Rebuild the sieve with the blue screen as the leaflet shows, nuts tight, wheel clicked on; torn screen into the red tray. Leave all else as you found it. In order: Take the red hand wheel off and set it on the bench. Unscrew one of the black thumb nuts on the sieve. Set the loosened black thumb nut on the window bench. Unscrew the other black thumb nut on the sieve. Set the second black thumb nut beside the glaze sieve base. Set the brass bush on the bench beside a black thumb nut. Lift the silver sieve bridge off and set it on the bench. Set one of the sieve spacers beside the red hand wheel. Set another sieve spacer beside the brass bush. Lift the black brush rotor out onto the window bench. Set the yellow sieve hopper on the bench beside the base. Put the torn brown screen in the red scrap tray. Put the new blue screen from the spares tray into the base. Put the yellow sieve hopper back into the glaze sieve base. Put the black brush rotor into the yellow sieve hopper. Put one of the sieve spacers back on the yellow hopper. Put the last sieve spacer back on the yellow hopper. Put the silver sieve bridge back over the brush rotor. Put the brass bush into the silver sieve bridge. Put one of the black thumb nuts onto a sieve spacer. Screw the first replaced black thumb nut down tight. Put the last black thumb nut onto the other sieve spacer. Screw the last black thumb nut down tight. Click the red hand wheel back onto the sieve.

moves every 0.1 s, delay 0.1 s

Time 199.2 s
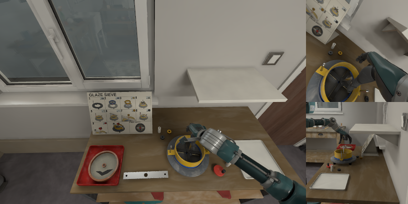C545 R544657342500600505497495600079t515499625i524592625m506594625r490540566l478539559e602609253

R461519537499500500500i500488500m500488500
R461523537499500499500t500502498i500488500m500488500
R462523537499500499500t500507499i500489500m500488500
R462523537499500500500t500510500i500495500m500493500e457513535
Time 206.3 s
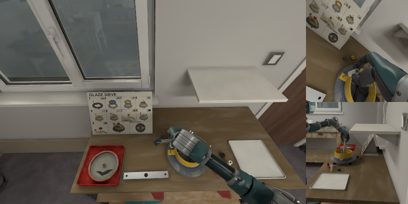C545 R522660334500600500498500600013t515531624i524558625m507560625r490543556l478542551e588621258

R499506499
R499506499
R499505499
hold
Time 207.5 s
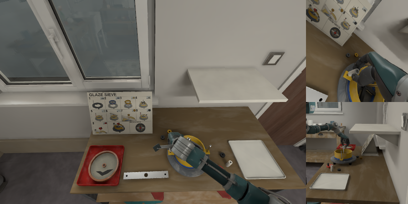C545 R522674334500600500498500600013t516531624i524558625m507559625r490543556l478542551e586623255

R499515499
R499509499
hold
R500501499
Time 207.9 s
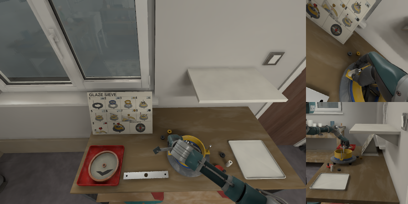C545 R522678334500600500498500600013t516531624i524558625m507559625r490543556l478542551e585624254

R500500499
hold
Rt500511498
Rt500505499i500498500m499497499
R499499499t500500499i500500501m500499500
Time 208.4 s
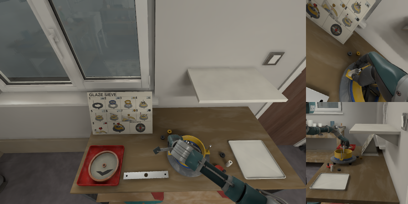C545 R522678334500600500498500600013t516531624i524558625m507559625r490543556l478542551e586624254

Rt500499500i500501500m500501500
R499499499t500498500i500502500m500502500
R499498499t500498500i500503499m500503500
Rt500498500i500503500m500503500
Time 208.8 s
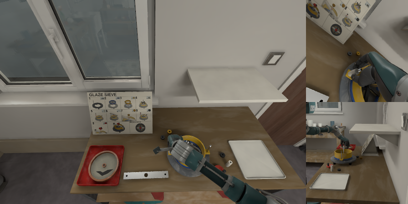C545 R522678334500600500498500600016t516529624i524560625m507561625r490543556l478542551e585624254

R499491499t500492500i500510500m500510500r500499502l500500502
R499480499i500510500r500498506l500499503
R499468500t499495500i500508500m500507500r500499505l501497504
R500462499i500504500m500503500l501498505
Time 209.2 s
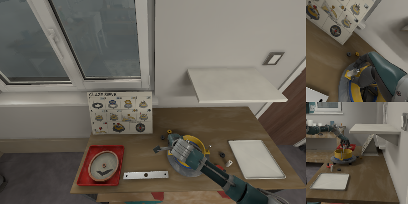C545 R522673334500600500498500600033t516522624i524570625m507571625r490541560l478541553e587623255

R511462497r500498503l500500503
R528468494r500498503l500500503
R544479492r500499503
R553489490e544460480
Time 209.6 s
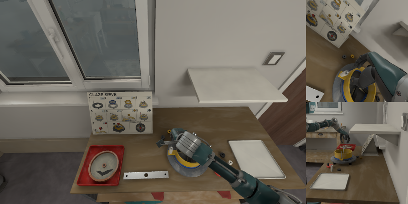C545 R530659333500600500498500600036t515521624i524572625m507572625r490539564l478539558e597615253

R556495490r500501502l501500502
R557499490
R556502490
R556506490
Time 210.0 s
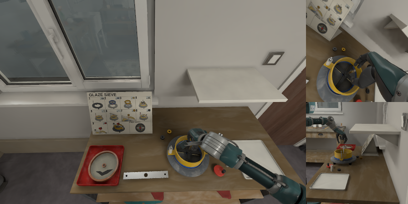C545 R549657330500600500497500600036t515521624i524572625m507572625r490540566l479539560e609601246

R556509491
R556512491
R555516490
R553521490
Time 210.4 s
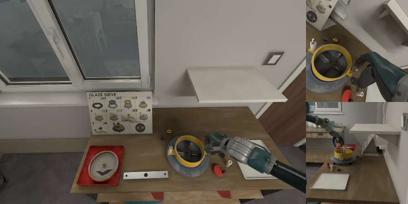C545 R575661326500600500497500600036t515521624i524572625m507572625r490540566l479539560e620577239

R551526491
R549528492
R546532492
R542537492
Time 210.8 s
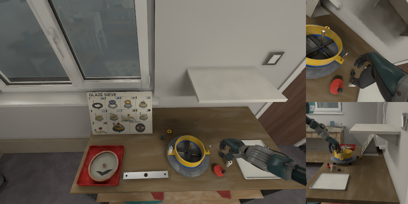C545 R593671323500600500497500600036t515521624i524572625m507572625r490540566l479539560e621572238

R531535494
R516527496
R504516498
R499508498
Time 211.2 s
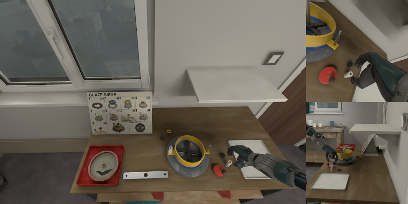C545 R606685321500600500497500600036t515521624i524572625m507572625r490540566l479539560e619580238

hold
hold
R498500499
R498500499
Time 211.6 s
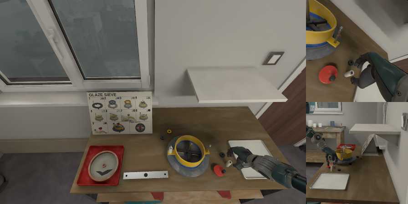C545 R606687321500600500498500600036t515521624i524572625m507572625r490540566l479539560e618581238

hold
R499500498t500502500i500498500m500497500
R498505498t500505500i500495500m500495500
R498511498m500495500
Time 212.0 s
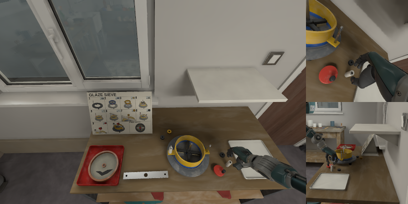C545 R606688321500600500498500600032t515523624i524570625m507570625r490540566l479539560e618582238

R497515498t500504500i500495500m500495500
R498515499t500503500i500495500m500495500
R498511498t500503500i500495500m500495500
R499505499t500504500i500495500m500495500
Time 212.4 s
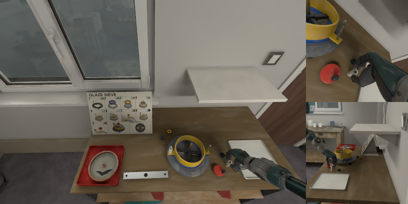C545 R606693321500600500497500600023t515527624i524565625m507564625r490540566l479539560e617586238

R499501498t500504500i500495500m500495500
R499500499t500504500i500495500m500495500
R498501498t500499500i500495500m500497500
Rt500503499i499499499m500498499l500500499
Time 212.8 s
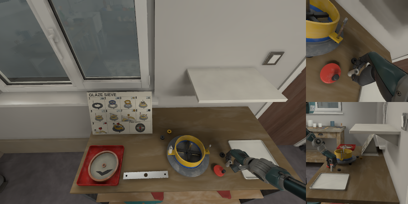C545 R606694321500600500498500600015t515529625i524559626m507559626r490540566l479539560e616588239

R499501498t501510498i499497499m499497498r500500498l500500498
Rt501516496i499496498m499495497r500500497l500500497
Rt501515496i499494498l501500497
Ri499492497m500493497r500500497
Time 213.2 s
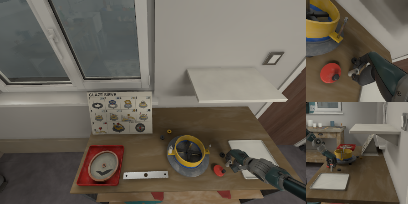C545 R606694321500600500498500600012t516532624i524559625m506559625r490540564l479539558e616588239

Rr500500497l501501498
R498494499t500513496l501500498
R498485499i498493498r500500497l500500498
R496471500
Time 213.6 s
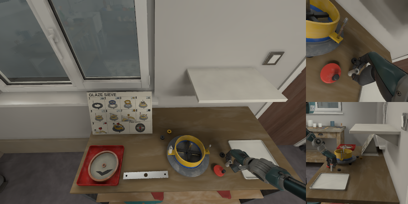C545 R606693321500600500498500600012t516532624i524558625m506559625r490540561l479540555e616588238

R491459502r500501497l500500498
R482454506
R473456509
R467460512r500501498l500501499
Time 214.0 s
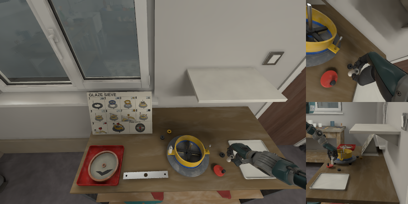C545 R600676324500600500498500600012t515532624i524559625m506559625r490541558l479540553e620575238

R466461514
R466462515
R466462515r499501499l500501499
R464464515
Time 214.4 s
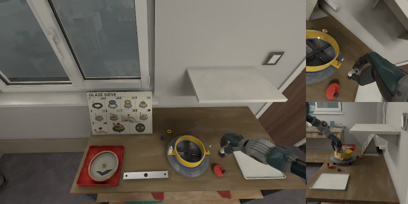C545 R587660330500600500498500600012t515532624i524559625m506559625r490542556l478541552e621572240

R463469515
R469482512
R482499507
R493509502
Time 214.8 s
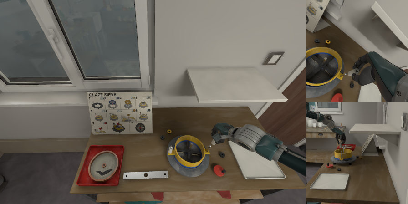C545 R576652335500600500498500600012t515532624i524559625m506559625r490542556l478541551e619578242

R499509499
hold
hold
hold
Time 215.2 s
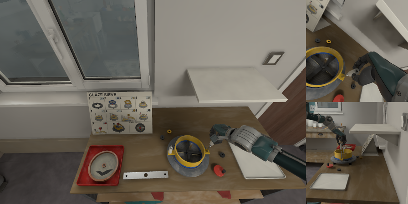C545 R575655335500600500498500600012t515532624i524559625m506559625r490542556l478541551e618582243

R499504499
R500508499e499502501
R500508499e499502501
R500503499e500499501
R499501499
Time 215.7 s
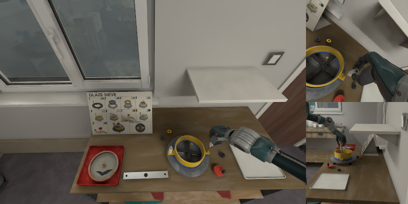C545 R576658335500600500498500600012t515532624i524559625m506559625r490542556l478541551e618583243

hold
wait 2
R499500499
R499502499
R499504499
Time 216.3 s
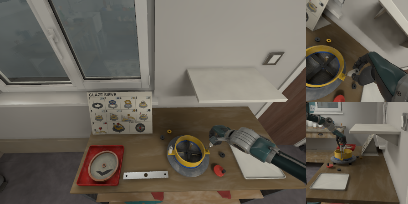C545 R576658335500600500498500600012t515532624i524559625m506559625r490542556l478541551e617584243

R499505499t499514496m500494498r500501500
R499505499
R499505499
R499505499
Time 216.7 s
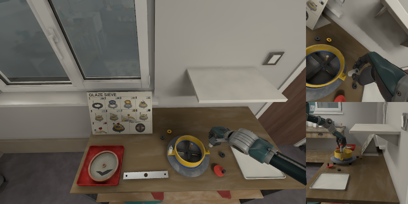C545 R576660335500600500497500600012t514532624i524559625m506559626r490543556l478541551e617585243

R499506499
R499506499
R499506499
R499504499
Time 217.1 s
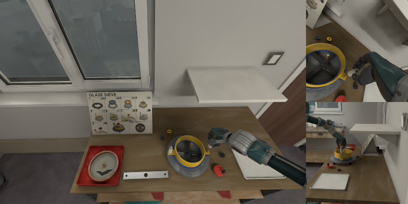C545 R576663335500600500497500600012t514532624i524559625m506560626r490543556l478541551e616587243

hold
hold
hold
R499509499
R499518499
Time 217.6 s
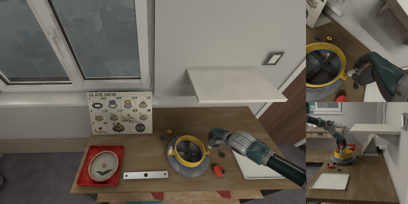C545 R576665336500600500497500600012t514532624i524558625m506559626r490543556l478541551e616588243

R500524499
R500523500
R500522500
R500520499
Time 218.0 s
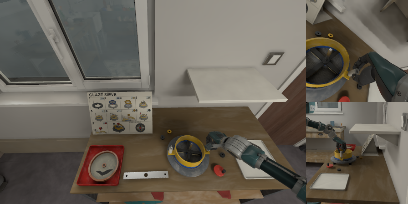C545 R576673336500600500498500600012t514532624i524558625m506559625r490543556l478541551e614593243

R500514499t501514495
R500509499
hold
R500502499
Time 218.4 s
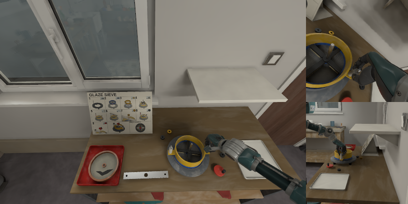C545 R576678336500600500498500600012t515531624i524558625m506558625r490543556l478541551e612597243

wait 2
Rt500507498i499497499m500497499
R500501499t500501500i500500501m500499500
Rt500499500i500501500m500501500
R500500499t500499500i500502500m500502500
R499499499t500498500i500502499m500503500
R499495499t500498500i500502500m500503500
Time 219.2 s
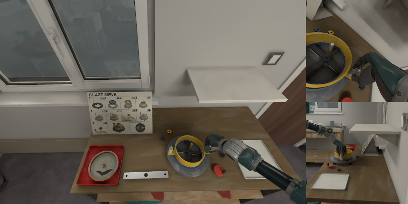C545 R576678335500600500498500600016t515529624i524560626m506559625r490543556l478541551e612597243

R498485499t500492500i500511500m500510500r500498503l500499501
R498474499t500487500i500515500m500515500r500497504l501498505
R498465498t500486500i500516500m500516500r500498506
R495462497t500492500
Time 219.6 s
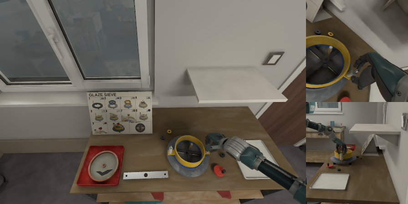C545 R576672335500600500498500600038t515519624i524573626m506572625r490540559l478540554e614592243

R481465493t500497500l500500502
R465472489r500500502l500500502
R452482485r500500502
R446491483r500500502l500500502
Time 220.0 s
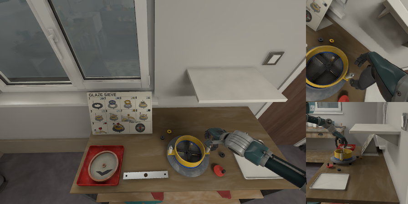C545 R569660333500600500498500600050t515514624i524579626m506579625r490540563l478539557e615589243

R443498481r500500502e483532506
R444501482r500500502
R446509482l501500501
R447517483
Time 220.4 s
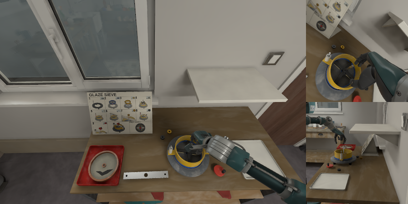C545 R548658327500600500498500600050t515514624i524579626m506579625r490540565l478539559e609601245

R448522483
R449524483
R449525483
R450525483e462530499
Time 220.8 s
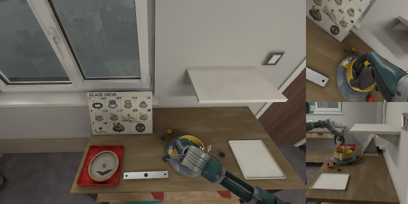C545 R525667319500600500498500600050t515514624i524579626m506579625r490540566l479539560e591622245

R449525484e462527499
R450525484e461524498
R450525483e459523496
R451525483e460520495
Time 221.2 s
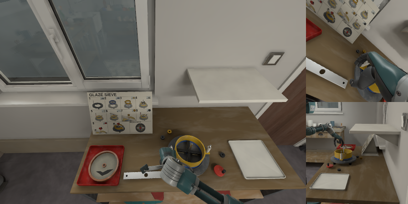C545 R505677313500600500498500600050t515514624i524579626m506579625r490540566l479539560e575632244

R454530485e462517495
R460533487e466512495
R475530491
R489521495
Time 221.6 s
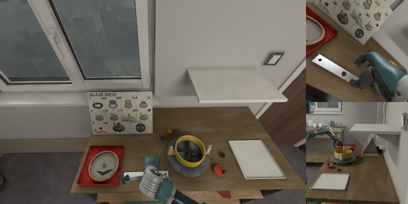C545 R490687308500600500498500600050t515514624i524579626m506579625r490540566l479539560e564637243

R498512498
R500505499
hold
R499500500
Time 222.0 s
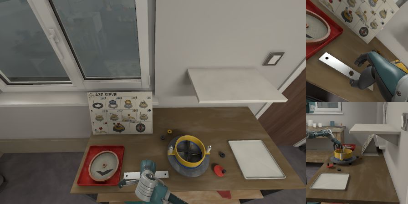C545 R487694307500600500498500600050t515514624i524579626m506579625r490540566l479539560e561638242

hold
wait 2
R500507499t500505500i500495500m500495500
R500514499
R499518499t500505500i500494500m500495500
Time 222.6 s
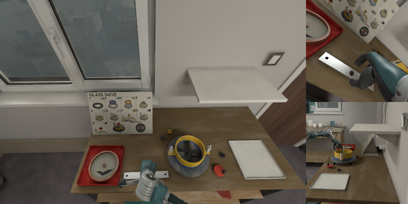C545 R487696307500600500498500600046t515516624i524577626m506577625r490540566l479539560e561638242

R499516499t500504500i500494500m500495500
R499511499t500504500i500494500m500495500
R500506499t500504500i500494500m500495500
R499502500t500504500i500494500m500495500
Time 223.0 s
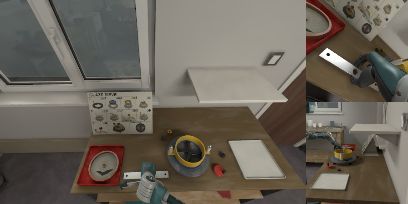C545 R487701307500600500498500600034t515521624i524570626m506571625r490540566l479539560e560639242

Rt500504500i500499500m500495500
R499501499t500505499i499496499m500498499
Rt501515497i499492498m500495498r500500497l500500498
Rt502524493i498487496m499490496
Rt502525493i498486496m499489496r500500497l501500497
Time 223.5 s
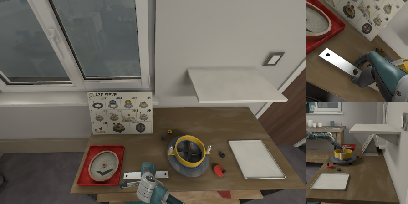C545 R487702307500600500498500600030t515524624i524568626m506568625r490540565l479539559e559639242

Rt502526492i498485495m499487495r500500497l501501497
Ri498485496
R500498499t503525492m500488496r500500497l500500498
R500487499r500500497l500500498
R500473500e507498504
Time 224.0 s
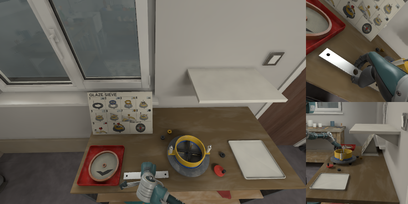C545 R487701307500600500498500600028t515524624i524567626m506568625r490540561l479540555e560639241

R505456503r500501497l500501498e512496506
R513448506e517494508
R525448511e524491509
R533453514r500501499l500501498e529488511
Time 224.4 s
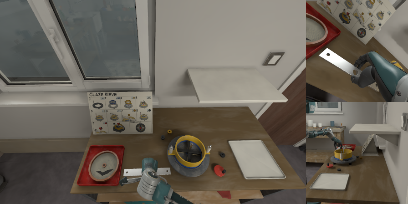C545 R490687309500600500498500600028t515524624i524567626m506568625r490541558l478541553e564637243

R540460517e533485511
R543464519e535482511
R547471521500501499500r500501499e537478509
R549475522
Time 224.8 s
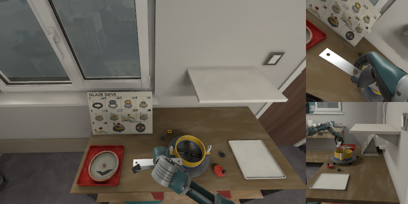C545 R505670315500600500498500600028t515524624i524567626m506568625r490542557l478542551e577631247

R551478522
R551478522
R551478522
R550479523
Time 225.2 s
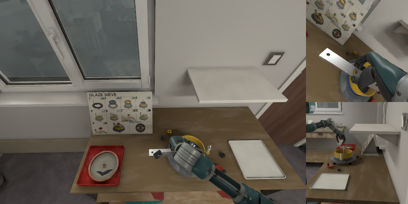C545 R525661324500600500498500600028t515524624i524567626m506568625r490542556l478542551e592621249

R550485522
R546492521
R531503513500501499500
R513510506
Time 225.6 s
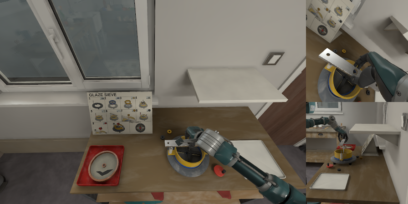C545 R547656334500600500498500600028t515524624i524567626m506568625r490542556l478542551e604607248

R501510500
R498505499500500500500
R499501498
hold
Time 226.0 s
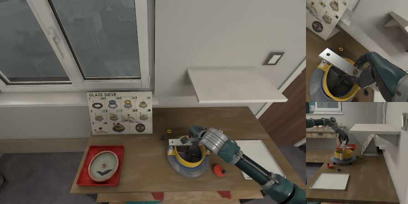C545 R549659335501600500499500600028t515524624i524567626m506568625r490542556l478542551e604608248

hold
hold
R498509498
R498517497e498503498
